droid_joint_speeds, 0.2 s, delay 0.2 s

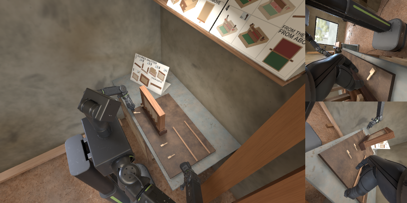R joints 78 69 -121 113 -85 16 110, 402 -227 139, 34 -2 -94, -2 100 -3, 42, tips 12 2 105, 13 77 106, 5 36 62, -9 34 56, -18 33 50. L joints -28 61 7 79 116 -72 -157, 310 453 93, 50 -17 -85, 37 93 3, 14, tips 12 -21 105, 13 -58 105, 5 -36 62, -8 -34 55, -18 -33 50. Torso joints 878. Base. Camera 112 -436 1278, 25 57 -78, 88 -46 -5

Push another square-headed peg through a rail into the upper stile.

[0.00, 0.00, 0.00, 0.00, 0.00, 0.00, 0.00, 0.47, 0.000, 0.000, 0.000, 0.000, 0.000, 0.000, 0.000, 0.000, 0.000, 0.000, 0.000, 0.000, 0.000, 0.000, 0.000, 0.08, -0.04, -0.04, -0.09, 0.01, -0.07, -0.04, 0.83, 0.000, 0.000, 0.000, 0.000, 0.000, 0.000, 0.000, 0.000, 0.000, 0.000, 0.000, 0.000, 0.000, 0.000, 0.000, 0.000, 0.000, 0.000, 0.00]
